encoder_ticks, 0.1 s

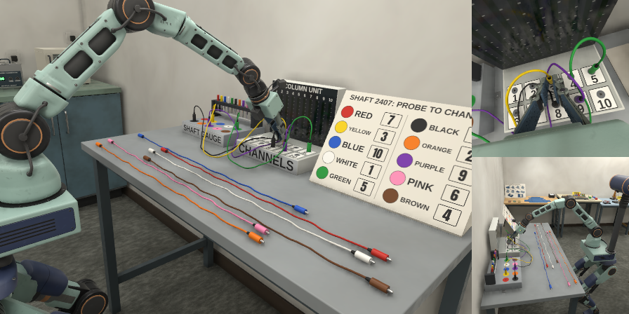R joints 5 41 -6 79 24 23 -27, 782 -89 84, 63 0 -78, 0 -100 0, 13. Torso joints 222. Base. Camera -111 -848 402, 63 70 -33, 75 -66 3
2100,2515,1974,2949,2322,2306,1740,13,222,0,0,2048

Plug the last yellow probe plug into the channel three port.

2100,2514,1975,2949,2322,2305,1739,24,222,0,0,2048
